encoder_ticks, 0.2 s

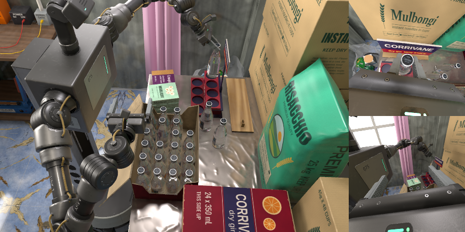R joints 44 55 -4 140 -44 37 -82, 329 -158 552, -11 99 -7, 99 12 11, 110. L joints 103 73 -94 119 -62 -25 -50, 577 452 369, 73 2 -69, 3 -100 0, 29. Torso joints 804. Base. Camera 585 -768 1279, -11 62 -78, 98 20 1
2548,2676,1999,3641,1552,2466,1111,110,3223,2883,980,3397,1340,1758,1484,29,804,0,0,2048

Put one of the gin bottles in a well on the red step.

2546,2677,2001,3642,1553,2467,1111,110,3192,2939,980,3348,1375,1746,1437,0,804,0,0,2048
